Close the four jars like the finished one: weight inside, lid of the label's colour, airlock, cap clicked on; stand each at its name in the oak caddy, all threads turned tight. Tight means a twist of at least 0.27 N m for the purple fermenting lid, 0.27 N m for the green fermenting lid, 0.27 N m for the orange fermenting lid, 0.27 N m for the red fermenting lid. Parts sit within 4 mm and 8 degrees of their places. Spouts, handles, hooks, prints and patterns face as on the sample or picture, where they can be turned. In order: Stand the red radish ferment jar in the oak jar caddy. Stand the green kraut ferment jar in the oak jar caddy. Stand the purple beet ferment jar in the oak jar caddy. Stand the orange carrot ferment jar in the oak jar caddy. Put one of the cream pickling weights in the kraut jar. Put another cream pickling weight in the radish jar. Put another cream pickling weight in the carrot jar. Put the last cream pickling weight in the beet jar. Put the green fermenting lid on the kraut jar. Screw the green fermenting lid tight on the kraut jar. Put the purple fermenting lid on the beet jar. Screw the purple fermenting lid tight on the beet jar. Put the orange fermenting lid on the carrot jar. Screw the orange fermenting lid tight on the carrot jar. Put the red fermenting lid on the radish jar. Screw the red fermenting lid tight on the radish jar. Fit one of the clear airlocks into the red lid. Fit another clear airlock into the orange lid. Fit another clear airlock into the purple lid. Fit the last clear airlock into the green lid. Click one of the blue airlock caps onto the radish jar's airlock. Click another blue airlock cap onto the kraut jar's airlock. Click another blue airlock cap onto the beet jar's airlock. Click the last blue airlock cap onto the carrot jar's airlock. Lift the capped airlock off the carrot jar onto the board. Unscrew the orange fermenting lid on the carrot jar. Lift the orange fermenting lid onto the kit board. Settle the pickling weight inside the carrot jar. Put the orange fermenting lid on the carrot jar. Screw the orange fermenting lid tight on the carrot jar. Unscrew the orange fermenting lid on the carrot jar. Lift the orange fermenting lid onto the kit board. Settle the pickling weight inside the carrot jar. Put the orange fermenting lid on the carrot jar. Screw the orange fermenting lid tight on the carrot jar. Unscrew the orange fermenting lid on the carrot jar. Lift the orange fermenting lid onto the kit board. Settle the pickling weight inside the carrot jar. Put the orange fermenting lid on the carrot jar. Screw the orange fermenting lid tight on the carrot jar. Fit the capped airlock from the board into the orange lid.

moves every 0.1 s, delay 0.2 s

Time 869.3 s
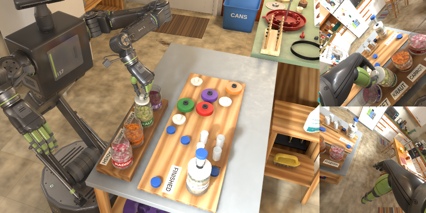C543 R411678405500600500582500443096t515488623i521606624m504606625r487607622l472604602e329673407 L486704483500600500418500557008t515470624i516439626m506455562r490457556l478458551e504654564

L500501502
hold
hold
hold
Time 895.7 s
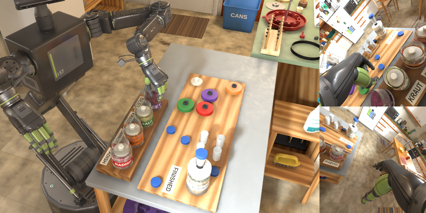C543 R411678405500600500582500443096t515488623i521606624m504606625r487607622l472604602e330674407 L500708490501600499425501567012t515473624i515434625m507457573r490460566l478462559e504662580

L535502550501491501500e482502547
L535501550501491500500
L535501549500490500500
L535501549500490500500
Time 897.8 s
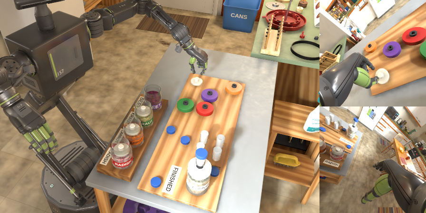C543 R411678406500600500582500443096t515488623i521606624m504606625r487607622l472604602e329674407 L550731560500600500403500525013t515473624i515434625m507457574r490460566l478462559e480672626

hold
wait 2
L499505499t500504500i500497500
L498511498
L498514499t500503500
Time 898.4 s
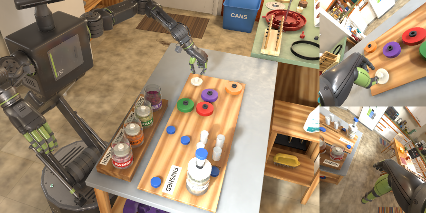C543 R411678406500600500582500443096t515488623i521606624m504606625r487607622l472604602e329674407 L550731559500600500403500525013t515473624i515434625m507457574r490460566l478462559e481672626

L498513500
L499512500
L500510500
L500506501
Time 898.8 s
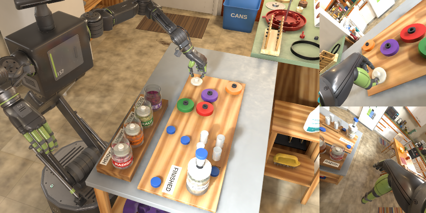C543 R411678406500600500582500443096t515488623i521606624m504606625r487607622l472604602e329674407 L550736559500600500403500525018t515476624i515431626m506457574r490460566l478462559e481673626

hold
L499499500
hold
hold
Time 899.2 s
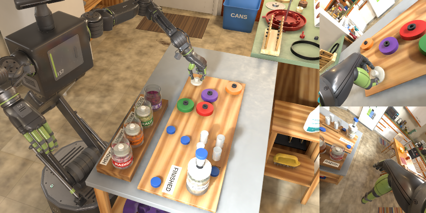C543 R411678406500600500582500443096t515488623i521606624m504606625r487607622l472604602e329674407 L550740559500600500403500525018t515476624i515431626m506457574r490460566l478462559e482673625

L500499501
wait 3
Lt500494500i500505500
hold
Li500505500
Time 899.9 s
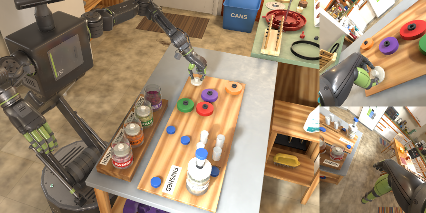C543 R411678406500600500582500443096t515488623i521606624m504606625r487607622l472604602e329674407 L550740559500600500403500525018t515476624i515431626m506457574r490460566l478462559e481673625

Lt500496500i500505500
Lt500496500
Lt500498499i500503499
Lt501494498i501507498m500500499r500500499l501499499
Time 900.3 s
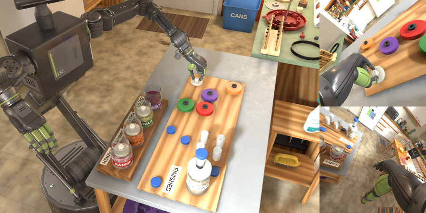C543 R411678406500600500582500443096t515488623i521606624m504606625r487607622l472604602e329674407 L550740559500600500403500525010t515471625i515436626m506457574r490460566l478462559e481673625

Lt501490497i502511496m500500497r500500497l501499497
L499492500t501489497
L498480500t501488497i502511497m500500497r500500497l501500497
L495467497500502500500i501510497m500500497r500500497
L490458492500505500500m500500497l500500498
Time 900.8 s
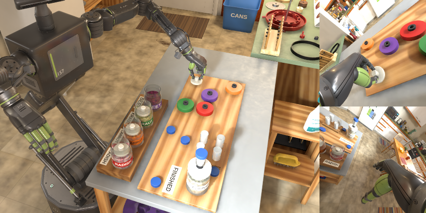C543 R411678406500600500582500443096t515488623i521606624m504606625r487607622l472604602e329674407 L549738559500600500403500525008t515470624i516438625m507456571r490459563l479461556e481673626

L482459484500508500500i501511497m500500497r500500497l500500498
L474467478500511500500
L469476473500514500500m500500497r500499497l500499498
L466481469500516500500e503495497
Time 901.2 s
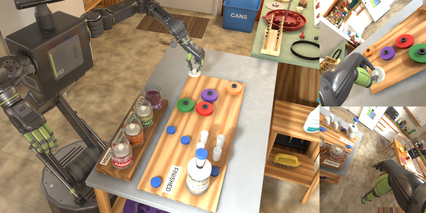C543 R411678406500600500582500443096t515488623i521606624m504606625r487607622l472604602e329674407 L544722554500600500406500534008t515470624i516438625m507456568r490460560l479461554e480671627

Re499499500 L463484467500517501500m500500497r500499498e506495494
L462485467500517501500m500499498r500499498l500499499e507495492
L463486467500517500500e509496490
L463485467500516500500e511495488
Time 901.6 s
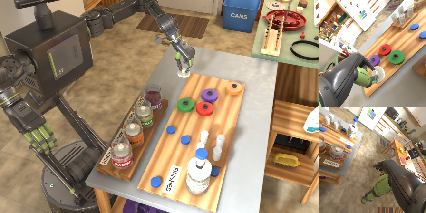C543 R411678406500600500582500443096t515488623i521606624m504606625r487607622l472604602e329673407 L529714541500600500416500555008t515470624i516438626m507456564r490459557l478460552e481670626

L463485468500516500500e513494485
L463484468500517500500e515493481
L464485468500517501500e516492479
Re497497501 L465486469500516501500e516491477
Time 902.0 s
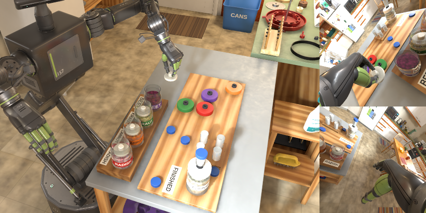C543 R411678406500600500582500443096t515488623i521606624m504606625r487607622l472604602e330674406 L513708526501600500432500574008t515470624i516438626m507455564r490458556l478459551e486668621

L468487473500514500500e514490478
L474490478500512500500
L482496484500509501500
L489501490499505501500
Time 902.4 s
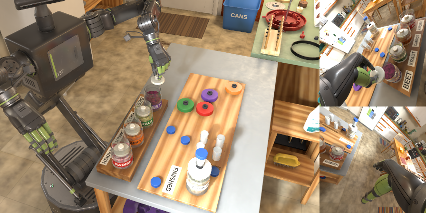C543 R411678406500600500582500443096t515488623i521606624m504606625r487607622l472604602e329673407 L499702514501600500451500587008t515470624i516438626m507455564r490458556l478459551e492664611

L494504496499502500500
L497505499
L499504501
L500504501
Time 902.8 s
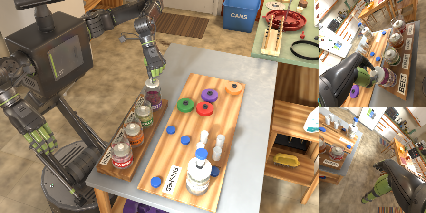C543 R411678406500600500582500443096t515488623i521606624m504606625r487607622l472604602e329673407 L495703509500600500457500590008t515470624i516438626m507455564r490458556l478459551e495663607

hold
L500501501
hold
L500499501
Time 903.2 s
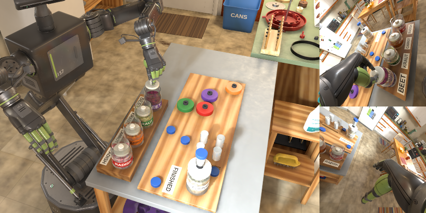C543 R411678406500600500582500443096t515488623i521606624m504606625r487607622l472604602e329673407 L495705509500600500457500590008t515470624i516438626m507455564r490458556l478459551e495663607

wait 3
L500499501
hold
hold
L500506500
L500513499
L500518499
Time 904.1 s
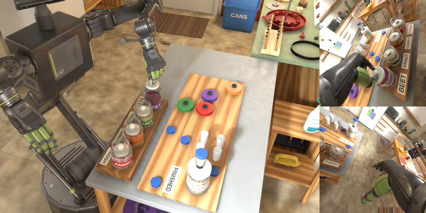C543 R411678406500600500582500443096t515488623i521606624m504606625r487607622l472604602e329673407 L495706509500600500457500590008t515470624i516438626m507455564r490458556l478459551e495664607

L500518500
L500515500
L500510500
L499509501
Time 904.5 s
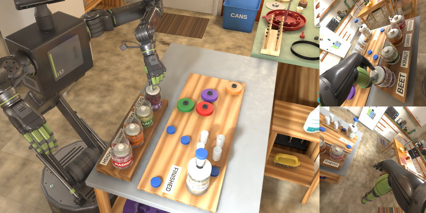C543 R411678405500600500582500443096t515488623i521606624m504606625r487607622l472604602e329673407 L495713509500600500457500590008t515470624i516438626m507455564r490458556l478459551e495666607

L499508501
L500508501
L500507501
L500504501
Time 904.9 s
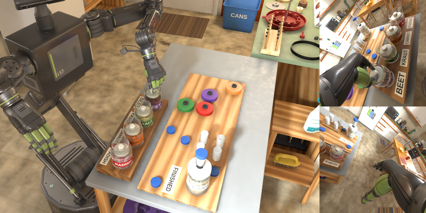C543 R411678406500600500582500443096t515488623i521606624m504606625r487607622l472604602e329673407 L495717509500600500457500590008t515470624i516438626m507455564r490458556l478459551e496668607

hold
hold
hold
Lt501494499i501506499
L499498501t499500500i500501500
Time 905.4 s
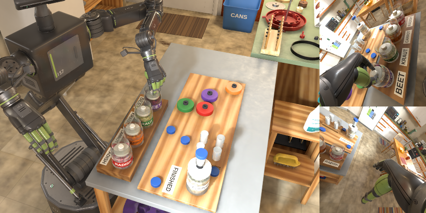C543 R411678406500600500582500443096t515488623i521606624m504606625r487607622l472604602e329673407 L495719509500600500457500590008t515470624i516438626m507455564r490458556l478459551e496669607

L499497501t500502500i500498500
L500495500t500503500i500497500
L500493500
L500491501t500501500m500500502r500501501l500501501
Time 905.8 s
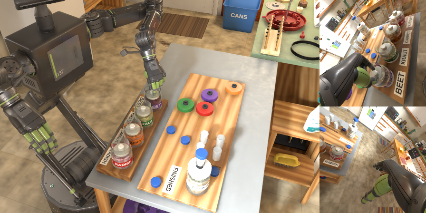C543 R411678406500600500582500443096t515488623i521606624m504606625r487607622l472604602e329673407 L495718509500600500457500590011t515472625i516436626m507455564r490458556l478459551e496669607

L500487501m500501505r500501502l500501504
L500483501i499500499m500501507r500501506l500501503
L499481501m500502505l501501506
L499482501m500501504l501501504
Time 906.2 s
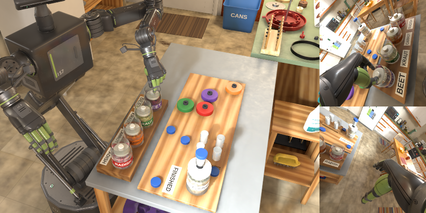C543 R411678406500600500582500443096t515488623i521606624m504606625r487607622l472604602e329673407 L495714509500600500457500590013t515473624i516434626m507456567r490459558l478460554e496668607

L500489501m499500502r500500502l501501504
Lm499500502r500500502l500500502
Lm500500502r500500502
Lm500499502r500500502
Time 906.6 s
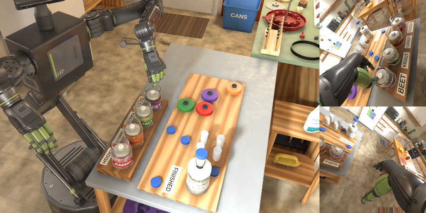C543 R411678406500600500582500443096t515488623i521606624m504606625r487607622l472604602e329673407 L495708509500600500457500590012t515473624i515434625m506457572r490459563l479461559e495666607

hold
Lt500504501i500494502m500499505r500500502
Lt500516502i501482503m499496521r500503512l501501504
Lt500529501i503472501m498476542r498488541l501500525
Lt500533498i503470497m496446544r497461553l497477546
Lt500524496i505479496m499448527r497435539l492442539
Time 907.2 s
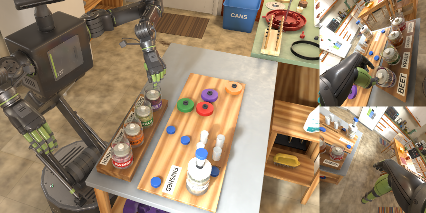C543 R411678406500600500582500443096t515488623i521606624m504606625r487607622l472604602e329673407 L495708509500600500457500590022t515478626i515426627m506457581r490461569l479461560e495666607

Lm500466509r499452515l492438516
Lm501483500r501475500l496463498
Lr500488498l500487495
Lr500492499l501494497
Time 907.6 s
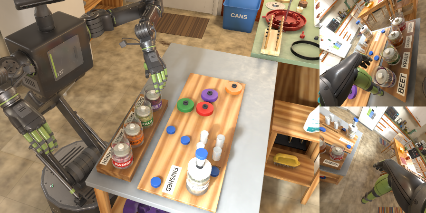C543 R411678406500600500582500443096t515488623i521606624m504606625r487607622l472604602e329673407 L495708509500600500457500590096t515511623i520395624m504402626r487405623l472411609e495666607

L500496501t500496502i500504502m500503500r500500499l501498499
L500487501500499500500
L502480501500497500500r500503500e500489498
L506483501500492500500
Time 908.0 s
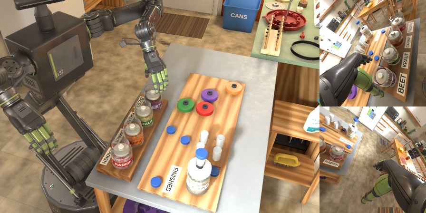C543 R411678406500600500582500443096t515488623i521606624m504606625r487607622l472604602e329673407 L495708509500600500457500590096t515512623i521395624m504395625r487395622l472397603e495665607

L510491501500485500500
L515499502500478500500
L519503502500473500500
L522505502500470500500
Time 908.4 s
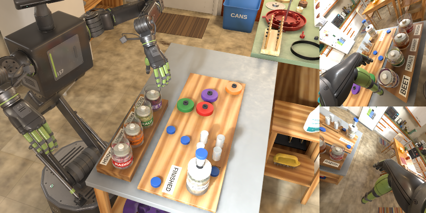C543 R411678406500600500582500443096t515488623i521606624m504606625r487607622l472604602e329673407 L498702509500600500446500584094t515508624i521400626m504398625r488398622l472398604e496662605

L524506502500468500500
L524506502500466500500e509496479
Re501502499 L523505502500467500500e508494477
L523505502500467499500
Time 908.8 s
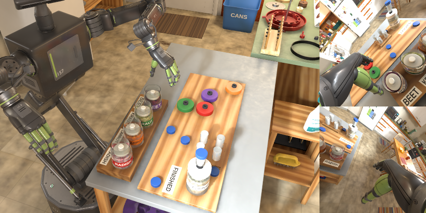C543 R411678406500600500582500443096t515488623i521606624m504606625r487607622l472604602e329673407 L507704510500600500415500553094t515508624i521400626m504398625r488398622l472398604e499661599

L523506503500466499500
L523505503500467500500
L523505503500467500500
L523506502500467500500e504496473
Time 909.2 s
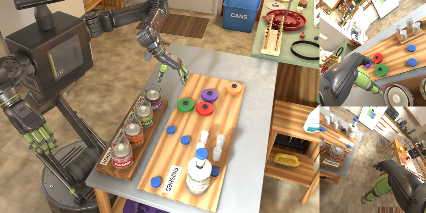C543 R411678405500600500582500443096t515488623i521606624m504606625r487607622l472604602e329673407 L517707511500600500400500506094t515508624i521400626m504398625r488398622l472398604e502660588

Re500500500 L523509502500468500500e502489473
L522514502500469499500e501487473
Re499498501 L519522503500472499500e500490474
L515534502500478500500e501502479
